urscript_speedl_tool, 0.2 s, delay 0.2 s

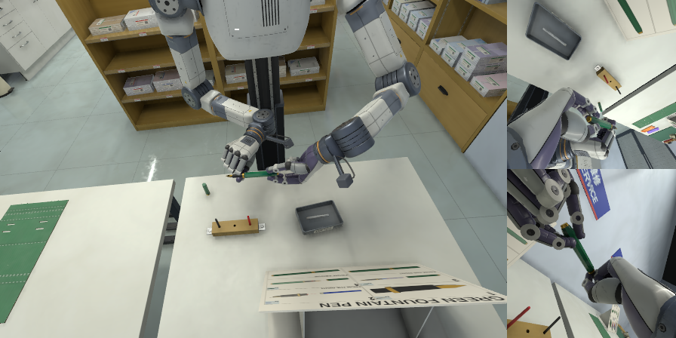R -124 562 432, -51 58 -64, -12 -78 -61, 0, tips 35 65 104, 21 42 63, 6 40 64, -10 38 59, -22 37 55. L -10 528 424, -99 9 10, -9 -99 -8, 5, tips 15 -35 124, 25 -56 126, 6 -54 125, -11 -43 56, -22 -42 51. Base. Camera 755, -9 76 64, 99 11 0

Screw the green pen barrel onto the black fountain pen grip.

speedl(in_tool([0.000, 0.000, 0.000, 0.00, 0.00, 0.00]), a=5) # right
rq_move(255) # right
set_thumb([0.000, 0.000, 0.000]) # right
set_index([0.000, 0.000, 0.000]) # right
set_middle([0.000, 0.000, 0.000]) # right
set_ring([0.000, 0.000, 0.000]) # right
set_little([0.000, 0.000, 0.000]) # right
speedl(in_tool([-0.003, 0.002, 0.000, 0.03, 0.01, 0.55]), a=5) # left
rq_move(255) # left
set_thumb([0.000, 0.000, 0.000]) # left
set_index([0.000, 0.000, 0.000]) # left
set_middle([0.000, 0.000, 0.000]) # left
set_ring([0.000, 0.000, 0.000]) # left
set_little([0.000, 0.000, 0.000]) # left
set_base([0.000, 0.000, 0.00])
